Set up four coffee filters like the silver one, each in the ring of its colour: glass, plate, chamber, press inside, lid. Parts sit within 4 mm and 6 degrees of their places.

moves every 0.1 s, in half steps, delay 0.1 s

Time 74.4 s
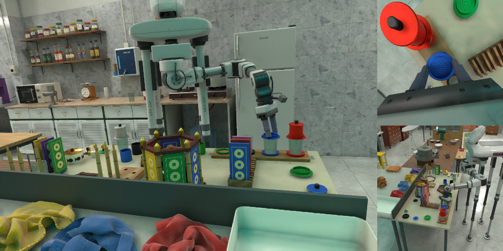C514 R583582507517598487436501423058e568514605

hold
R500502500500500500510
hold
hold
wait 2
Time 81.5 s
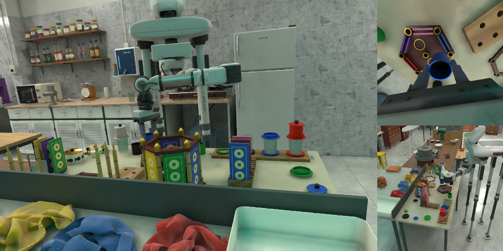C514 R455578513500600500436500423050e543517521

R610488467
R610488471
R610490474
R610490476
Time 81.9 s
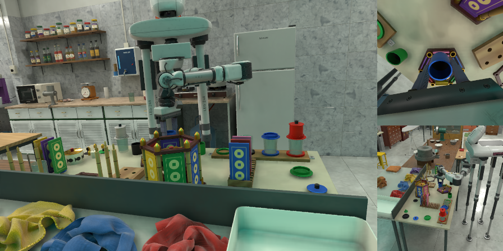C514 R479575506500600500436500423050e559516542

R611490480e536504593
R611490484
R611490486
R612490490
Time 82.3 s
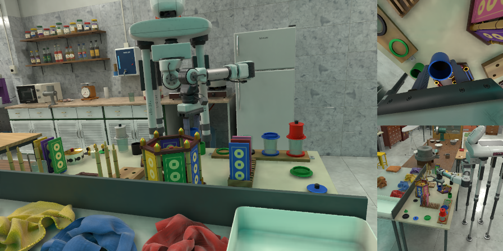C514 R505573502500600500436500423050e568516567

R612490494
R612492498
R612492500
R613490504
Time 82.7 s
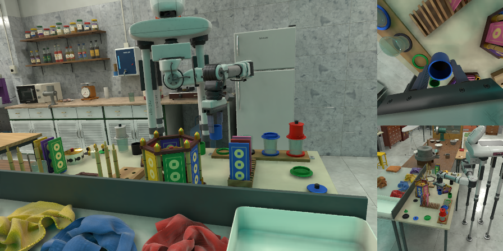C514 R529571501500600500436500423050e570516582

R613490506
R613490510e498502544
R611490513e499506540
R610492517
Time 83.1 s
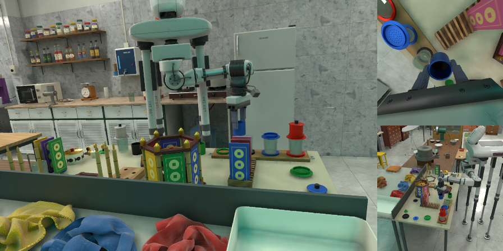C514 R553569503500600500436500423050e570517592

R610492521
R604498521
R596496520
R570504516
